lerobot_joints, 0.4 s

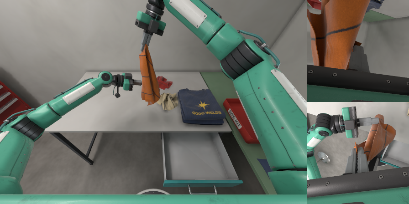R joints 100 6 -66 56 104 -104 -143, 666 47 1280, -13 35 -93, 34 -86 -38, 2. L joints 62 40 -63 92 116 -38 -49, 688 59 1075, 27 -92 -30, 96 29 -2, 0. Torso joints 677. Base. Head 0 45. Camera 138 2 1470, 70 0 -71, 0 -100 0
{"right_j1.pos": 100.2, "right_j2.pos": 6.1, "right_j3.pos": -66.4, "right_j4.pos": 56.3, "right_j5.pos": 104.1, "right_j6.pos": -103.5, "right_j7.pos": -143.5, "right_grip.pos": 2, "left_j1.pos": 61.7, "left_j2.pos": 40.2, "left_j3.pos": -62.6, "left_j4.pos": 91.8, "left_j5.pos": 116.3, "left_j6.pos": -38.2, "left_j7.pos": -49.2, "left_grip.pos": 0, "t1.pos": 676.6, "forward.pos": 0.0, "left.pos": 0.0, "turn_left.pos": 0.0, "pan.pos": 0.1, "tilt.pos": 45.0}

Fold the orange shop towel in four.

{"right_j1.pos": 100.2, "right_j2.pos": 6.1, "right_j3.pos": -66.4, "right_j4.pos": 56.3, "right_j5.pos": 104.1, "right_j6.pos": -103.5, "right_j7.pos": -143.6, "right_grip.pos": 0, "left_j1.pos": 61.7, "left_j2.pos": 40.1, "left_j3.pos": -62.7, "left_j4.pos": 91.8, "left_j5.pos": 116.3, "left_j6.pos": -38.2, "left_j7.pos": -49.2, "left_grip.pos": 0, "t1.pos": 676.6, "forward.pos": -0.1, "left.pos": 0.0, "turn_left.pos": 0.0, "pan.pos": 0.1, "tilt.pos": 45.0}
